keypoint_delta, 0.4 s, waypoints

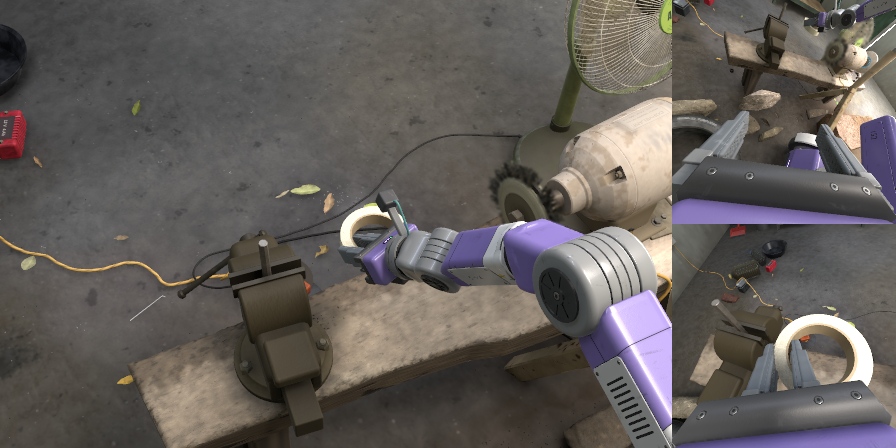R 27 1080 760, -54 64 54, 71 0 70, 23. L -47 986 56, 14 55 82, 95 -32 5, 94. Camera 1325, 0 80 60, 100 0 0

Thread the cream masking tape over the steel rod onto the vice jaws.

R387435476507499504472499475 L500500500
